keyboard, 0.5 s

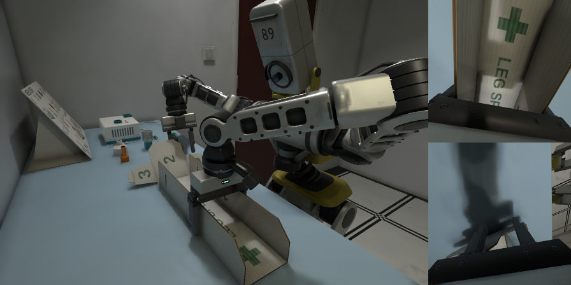R -105 287 735, 15 96 -25, 95 -7 31, 54. L 9 330 427, -1 100 0, -86 0 -50, 102. Base. Camera 344, 0 33 94, 100 0 0

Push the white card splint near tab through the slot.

R> d35 r6 s51 i15 e27 j5 L> x9
